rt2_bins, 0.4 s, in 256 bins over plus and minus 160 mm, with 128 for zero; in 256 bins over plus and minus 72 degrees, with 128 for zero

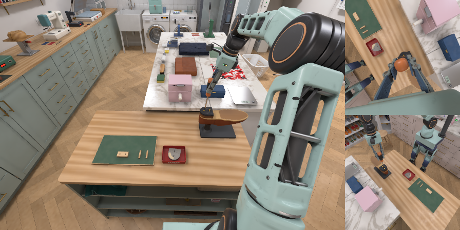R 637 -41 347, 11 23 -97, 97 -24 6, 32. Base. Camera 2 136 766, 72 1 -69, 2 -100 0

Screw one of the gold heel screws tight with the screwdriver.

0 131 129 128 125 130 206 255 128 128 128
